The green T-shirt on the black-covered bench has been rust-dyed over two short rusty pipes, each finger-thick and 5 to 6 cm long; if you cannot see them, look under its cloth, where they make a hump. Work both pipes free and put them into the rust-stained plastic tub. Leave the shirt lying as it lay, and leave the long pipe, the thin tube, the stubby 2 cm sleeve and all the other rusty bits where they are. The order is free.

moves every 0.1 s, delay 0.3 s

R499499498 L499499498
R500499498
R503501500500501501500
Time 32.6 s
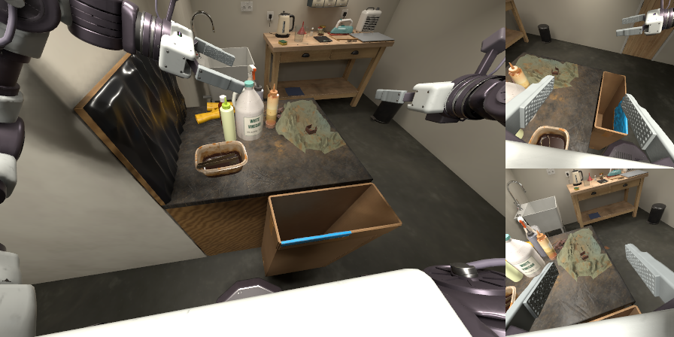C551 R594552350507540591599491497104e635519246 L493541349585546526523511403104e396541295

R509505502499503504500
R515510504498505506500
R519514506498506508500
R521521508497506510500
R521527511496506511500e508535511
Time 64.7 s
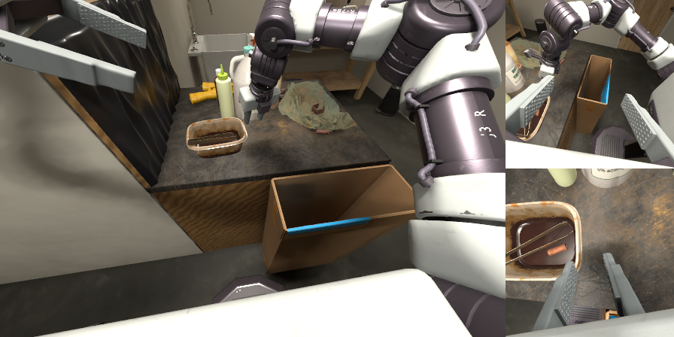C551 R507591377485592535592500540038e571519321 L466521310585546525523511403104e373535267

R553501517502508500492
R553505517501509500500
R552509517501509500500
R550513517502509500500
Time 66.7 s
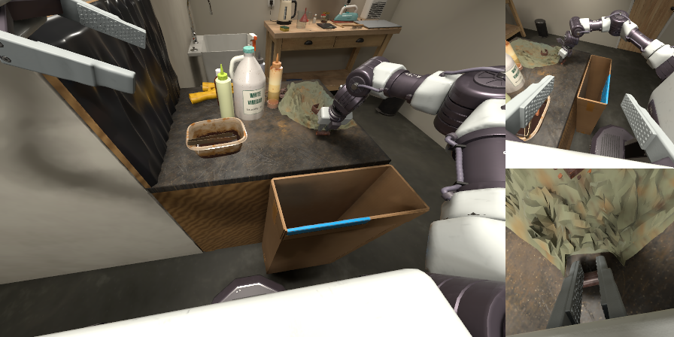C551 R579620399502590544600500496020e603539313 L466521309585546525523511403104e373535267

R499483483504500500533
R500487479505500500500
R500490479504500500500
R499494486
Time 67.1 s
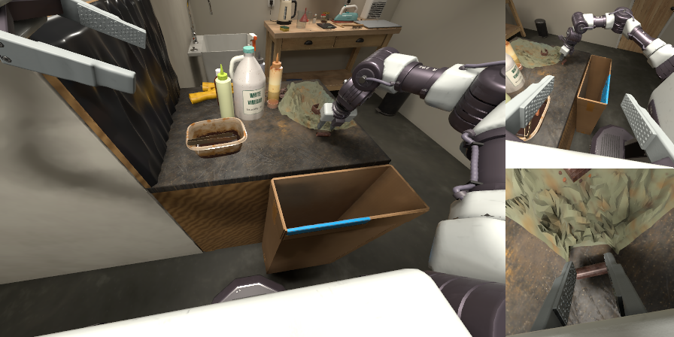C551 R579613395502589545600500496046e606536311 L466521310585546525523511403104e373535266

hold
R499500499500500500500
hold
hold
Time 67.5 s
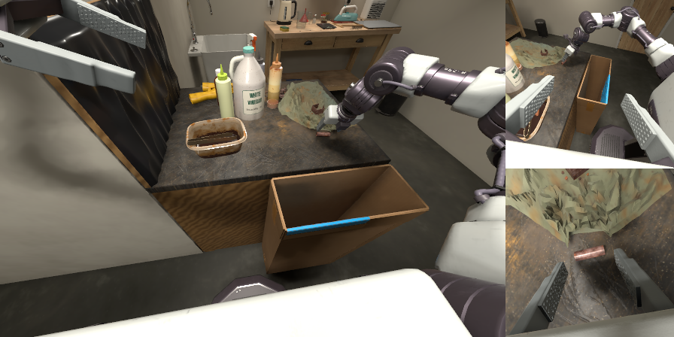C551 R578609388502586550600500496070e612535305 L466521310585546525523511403104e373535267

hold
hold
hold
R499499499
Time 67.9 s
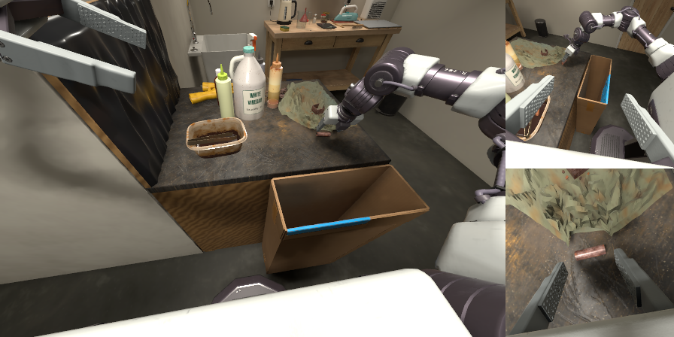C551 R578609388502586550600500496070e613535305 L466521310585546525523511403104e373535267

hold
hold
hold
R501510505498500500500
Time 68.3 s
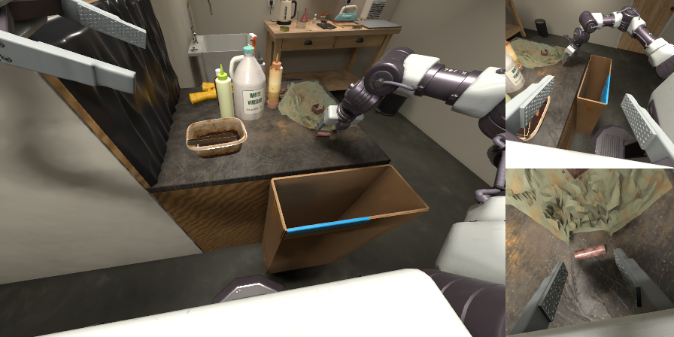C551 R578609388502586550600500496070e613535305 L466521310585546525523511403104e373535267

R501520512496500500500
R500521511e486506513
R500515506 L500500500
R501510502
R501509501501501500486
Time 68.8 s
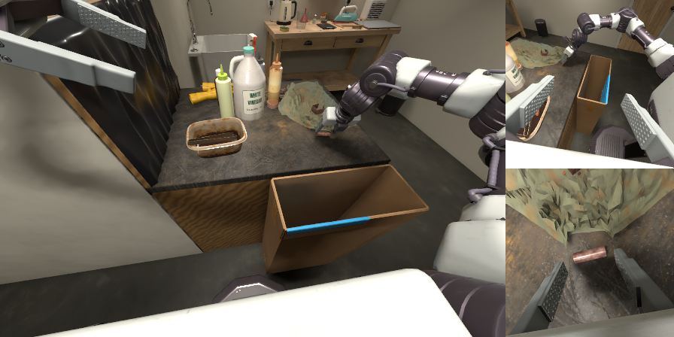C551 R578615391502588547600500496070e609537309 L466521310585546526523511403104e373535267

R500507500
R499504501500500500500
hold
R500500499
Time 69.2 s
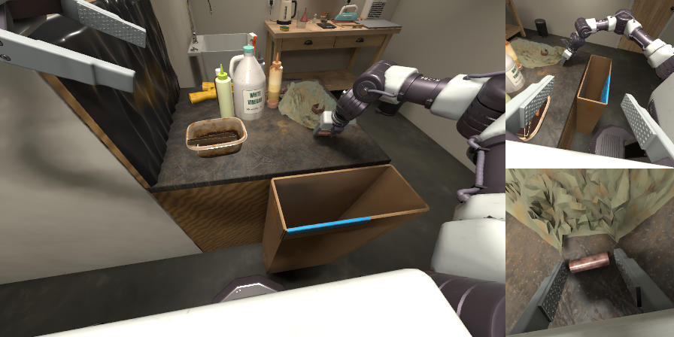C551 R578620393502588547600500495066e608539310 L466520310585546526523511403104e373535267

hold
R500499499500500500460
R500499499500500500460
R500499499500500500460
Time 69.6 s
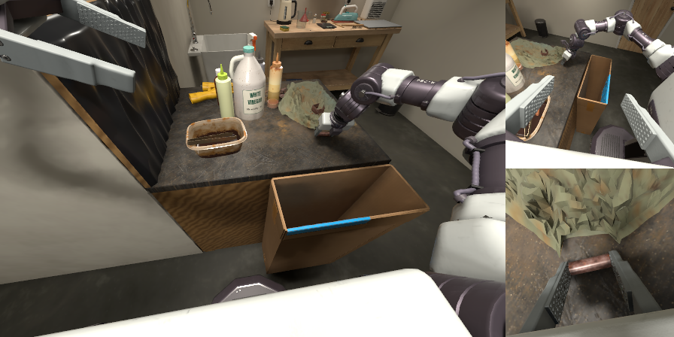C551 R578621393502588547600500496056e608540310 L466520310585546525523511403104e373535267

hold
hold
hold
R500493498
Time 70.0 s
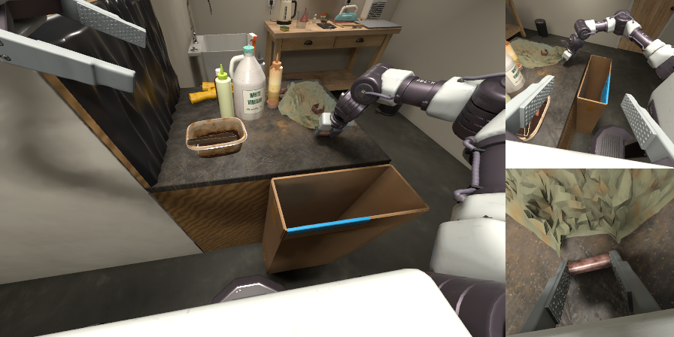C551 R578621393502588547600500496056e608540310 L466520310585546525523511403104e373535267

R500482495
R499473494
R499470493
R500476494
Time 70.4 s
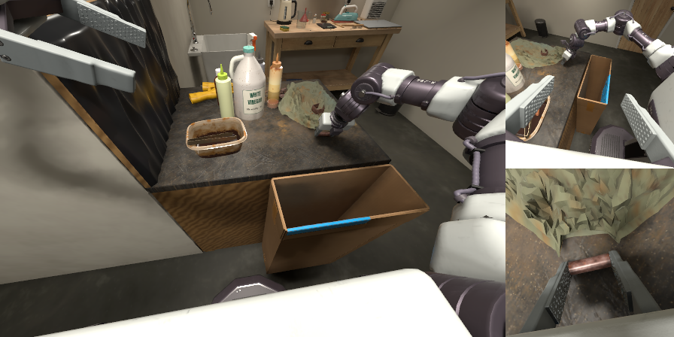C551 R578619393502588547600500496055e608538309 L466520310585546525523511403104e373535267

R500488496
hold
hold
hold
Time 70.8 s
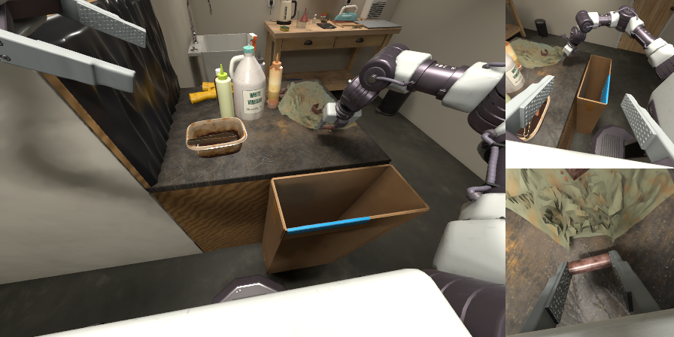C551 R578609391502588547600500496055e609534307 L466520310585546525523511403104e373535267

R479488498500497500500
R458477496500494499500
R448471496499493498500e471480515
R448472495499493499500e469478514
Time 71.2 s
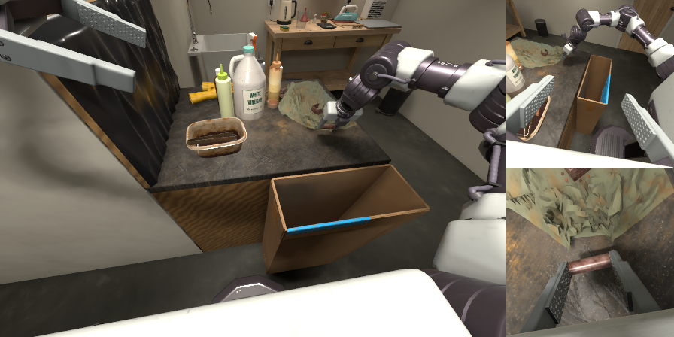C551 R578609391502588547600500496055e608533308 L466520310585546525523511403104e373535267

R449473496499493499500
R450475496499493499500
R448478496499493499500
R447482495499492499500e460480509
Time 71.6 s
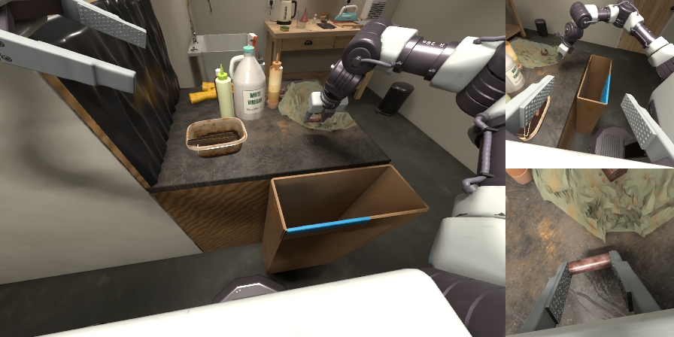C551 R556597389499589546600498506055e596524313 L466521310585546525523511403104e373535267

R445486495499492499500e456480508
R445490495500493499500e456488509
R444495495500493499500e455495510
R445499496499494499500
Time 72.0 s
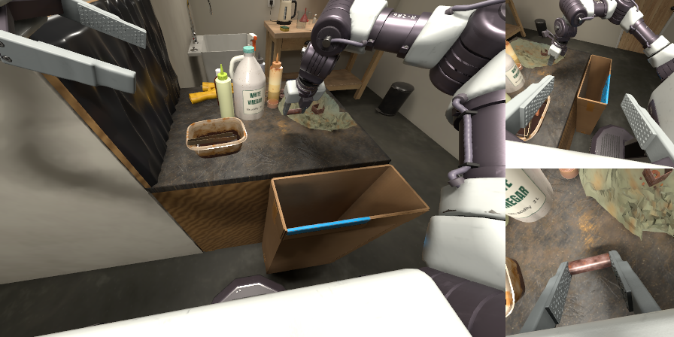C551 R534589388495590544598496517055e579516317 L466521310585546525523511403104e373535267

R444500496499494500500
R444500495500493500500
R445500495500493499500
R446500495500493499500
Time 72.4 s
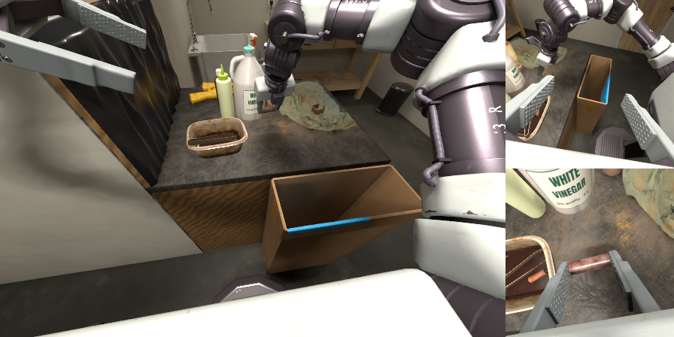C551 R509588387493590542596495527055e560515321 L466521310585546525523511403104e373535267

R445500495500494499500
R446500495500494499500
R445501495500493499500
R449504495500493500500
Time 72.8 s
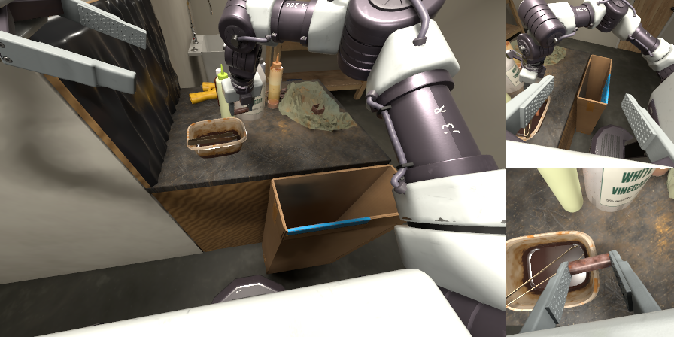C551 R488588385490591541593494535055e544516321 L466521310585546526523511403104e373535267

R463515496500496500500
R479527497500498500500
R492532499
R500530499
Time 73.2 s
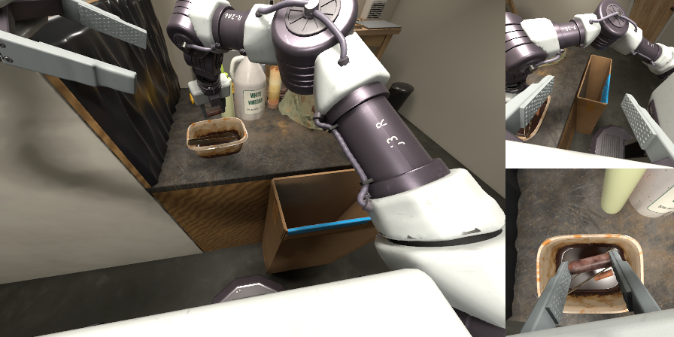C551 R463590383487591539589493545055e516522315 L467521310585546526523511403104e374535267

R502528498
R502527498
R501526498
R502523498
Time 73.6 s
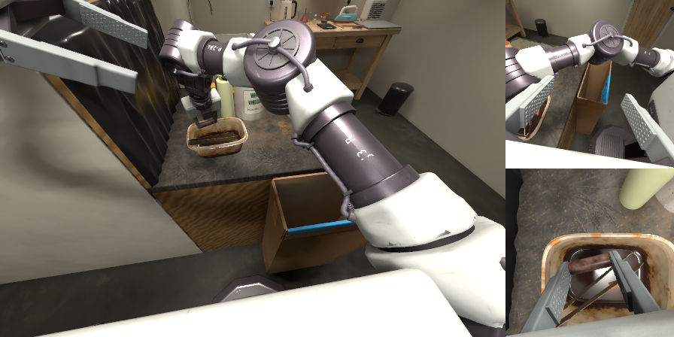C551 R459602383487591538589493546055e515528316 L467521310585546525523511403104e374535267

R502520499
R502518499500500500510
R502511498500500500508
hold
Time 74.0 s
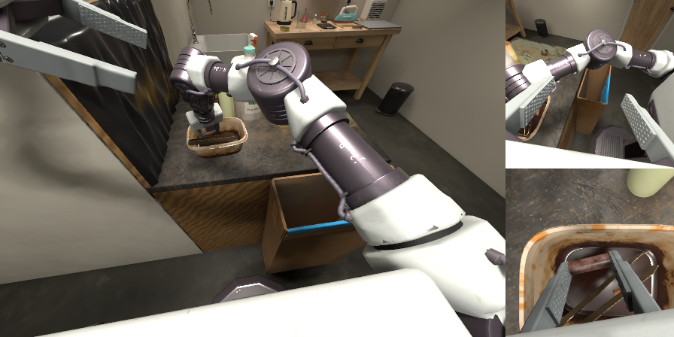C551 R459613383487591538589493546055e515535319 L467521310585546526523511403104e374535267

hold
hold
hold
hold
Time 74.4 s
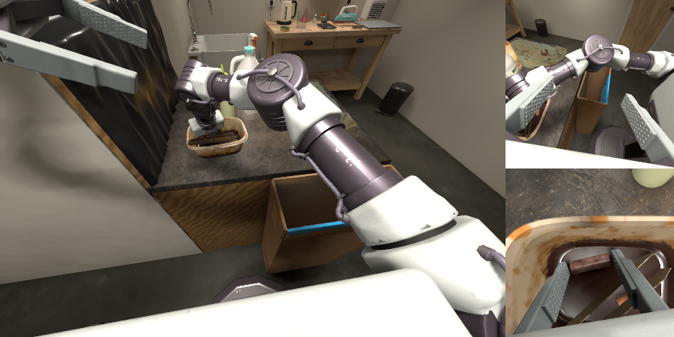C551 R459618383487592538589493546064e515538319 L467521310585546525523511403104e374535267

hold
R502499499
R503499499
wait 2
R501499498
hold
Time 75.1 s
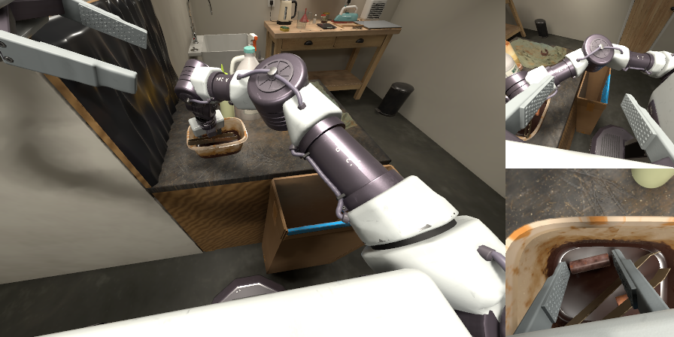C551 R459618383487591538589493546064e516538320 L467521310585546525523511403104e374535267

R501490498
R502474498
R502461498
R502457498
R501457498
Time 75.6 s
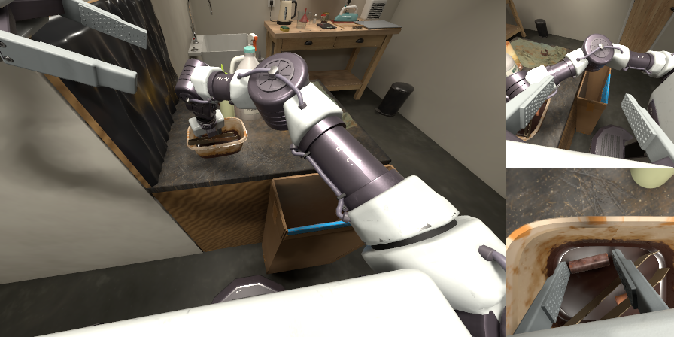C551 R459615383487591538589493546064e516535319 L467521310585546525523511403104e374535267

R502459498
R509463493501499501507
R520467485501499503500
R530471478502498504516
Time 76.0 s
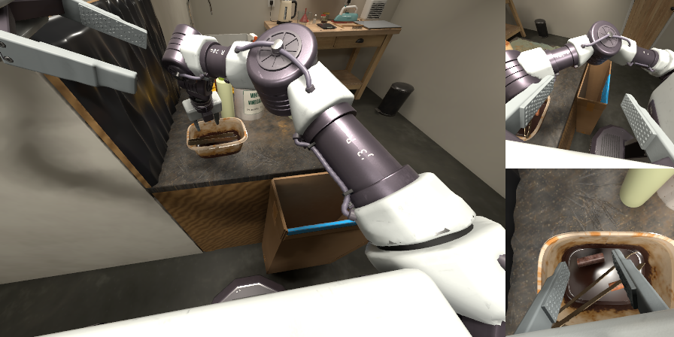C551 R459598383487591538588493546064e514525315 L467521310585546525523511403104e374535267

R536474472503498505500
R537475469503497506514
R537476469502497506500e560484499
R530481475501498504500e546485494
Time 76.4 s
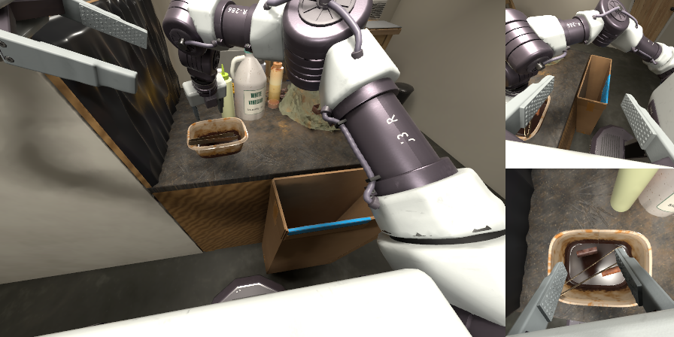C551 R467584376483590541588495548080e537514319 L467521310585546525523511403104e374535267

R516490486500499502500e521491495
hold
hold
R500501500500500500500
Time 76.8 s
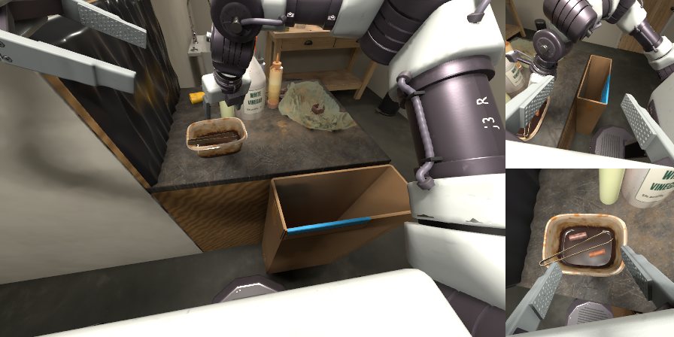C551 R480575366475586544586500551090e555507318 L466521310585546525523511403104e373535267

hold
R503499498
hold
hold
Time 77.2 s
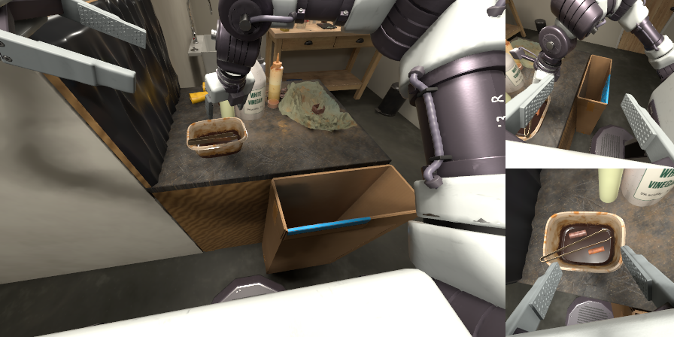C551 R480575366475587543586500551090e556507317 L466521310585546525523511403104e374535267

hold
hold
hold
hold
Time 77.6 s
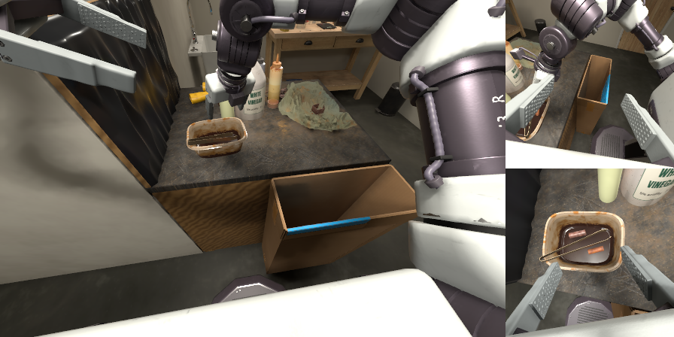C551 R481575366475586543586500551090e556507317 L466521310585546526523511403104e373535267

hold
hold
hold
hold
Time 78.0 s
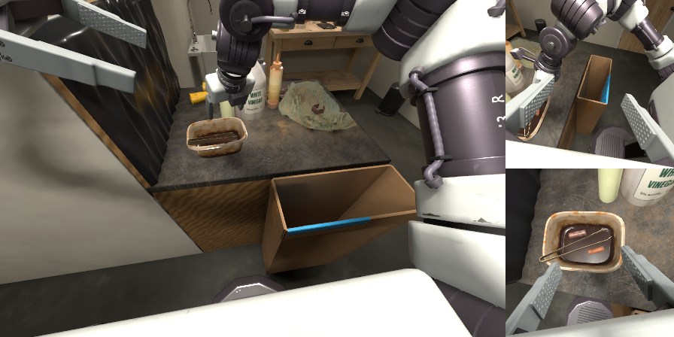C551 R481575365475587543586500551090e556507317 L466521310585546525523511403104e373535267

hold
hold
hold
hold
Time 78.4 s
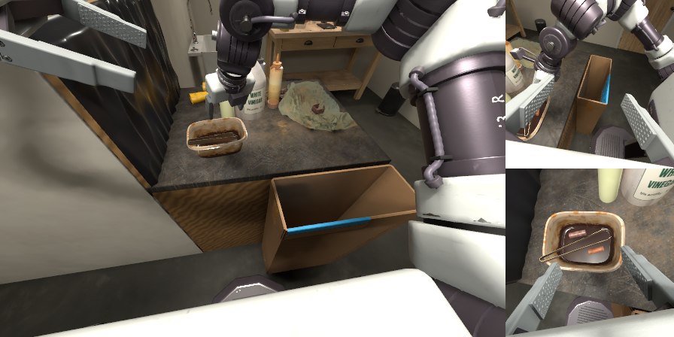C551 R481575365475587543586500551090e556507317 L466521310585546525523511403104e373535267

done
